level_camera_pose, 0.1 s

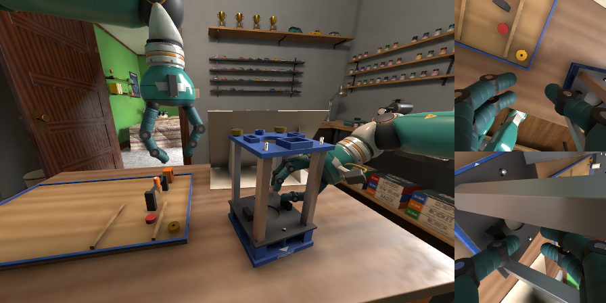R 127 187 307, -81 58 4, -58 -81 3, 22, tips 0 -20 145, 12 19 146, -12 19 146. L -102 89 287, 0 100 1, 88 0 48, 31, tips 0 25 145, 12 -23 146, -12 -23 147. Base. Head 19 17. Camera 285, 0 30 96, 100 0 0
R532547327419558504442419503022t500500500i500500500m500500500 L474522322500600501588500548031t500500500i500500500m500500500 B500500500 E500500

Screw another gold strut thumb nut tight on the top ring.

R532548327419558504442419503029t500492502 L470529321500600500568500573030
